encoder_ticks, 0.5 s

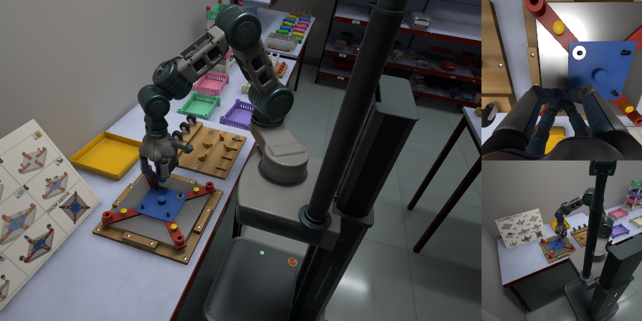R joints 55 -100 24 109 0 47 0, 418 127 66, 0 0 -100, 71 70 0, 2, tips 0 -10 158, 11 0 157, 0 11 158, -10 0 158. Torso joints 594. Base. Camera 24 777 754, 17 -75 -63, -95 -29 9
2674,909,2321,3292,2049,2581,2050,2,0,-10,158,11,0,157,0,11,158,-10,0,158,594,0,0,2048

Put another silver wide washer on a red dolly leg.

2625,922,2344,3251,2047,2596,2089,0,0,26,128,-37,0,111,0,-36,111,37,0,110,594,0,0,2048
